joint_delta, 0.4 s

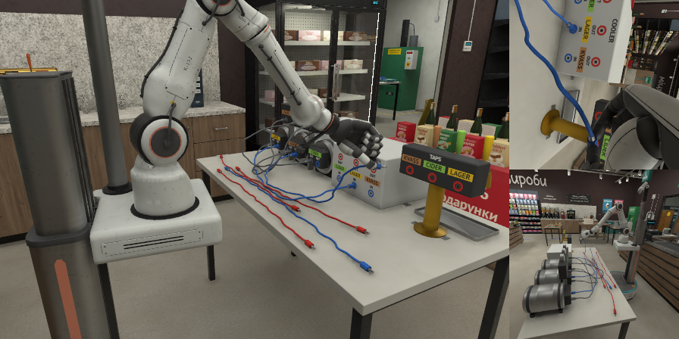R joints -12 19 121 55 -29 -98, 712 17 1026, 48 -66 -57, 76 64 -11, 2, tips 24 49 154, 26 81 157, 9 64 88, -15 62 79, -31 60 72. Torso joints 591. Base. Camera 40 -839 1362, 28 91 -32, 95 -30 -1

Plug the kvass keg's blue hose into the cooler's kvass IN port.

R496431514264644536498t504529484i505472481m500500501r500500499l501500500 B500500500
